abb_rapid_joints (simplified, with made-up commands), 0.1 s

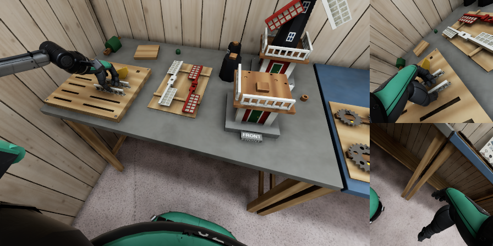R joints -54 5 40 109 78 -41 -63, 115 -449 669, 1 1 -100, 100 0 1, 96, tips 15 -12 123, 21 106 124, 4 106 125, -13 107 122, -28 104 102. L joints 68 86 -80 97 74 -37 19, 504 460 883, 1 0 -100, -100 0 -1, 20, tips 15 -29 124, 24 -64 126, 6 -64 125, -10 -40 66, -21 -39 59. Torso joints 271. Base. Head 17 49. Camera 115 23 1315, 55 19 -81, 29 -96 -3
T_ROB_R: MoveAbsJ [-53.6,5.2,40.4,108.8,78.1,-41.1,-63.4], v10, fine, tool0;
T_ROB_R: g_MoveTo 96.0;
T_ROB_R: Set_thumb [15.0,-12.1,123.0];
T_ROB_R: Set_index [21.1,105.7,124.2];
T_ROB_R: Set_middle [4.0,106.4,125.3];
T_ROB_R: Set_ring [-12.5,106.8,121.6];
T_ROB_R: Set_little [-28.1,104.4,102.2];
T_ROB_L: MoveAbsJ [68.3,85.9,-79.7,97.3,73.9,-37.3,19.0], v10, fine, tool0;
T_ROB_L: g_MoveTo 19.9;
T_ROB_L: Set_thumb [14.6,-29.4,124.5];
T_ROB_L: Set_index [24.1,-64.4,125.6];
T_ROB_L: Set_middle [6.1,-64.2,125.2];
T_ROB_L: Set_ring [-9.7,-40.0,65.7];
T_ROB_L: Set_little [-21.0,-38.8,59.3];
Set_torso [270.5];
Set_base [0.0,0.0,0.0];
Set_head [17.2,48.8];

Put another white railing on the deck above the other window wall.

T_ROB_R: Set_thumb [14.9,-12.0,123.1];
T_ROB_R: Set_index [21.1,105.6,124.3];
T_ROB_R: Set_middle [3.9,106.3,125.3];
T_ROB_R: Set_ring [-12.6,106.7,121.6];
T_ROB_R: Set_little [-28.2,104.3,102.2];
T_ROB_L: MoveAbsJ [67.7,85.8,-80.0,97.2,73.0,-36.5,20.2], v30, fine, tool0;
T_ROB_L: g_MoveTo 18.7;
T_ROB_L: Set_thumb [14.6,-30.8,124.5];
T_ROB_L: Set_index [24.1,-62.4,125.6];
T_ROB_L: Set_middle [6.0,-63.5,125.2];
T_ROB_L: Set_ring [-9.8,-40.6,65.3];
T_ROB_L: Set_little [-21.1,-39.3,59.1];
Set_base [0.0,-0.2,0.0];
Set_head [17.1,48.7];
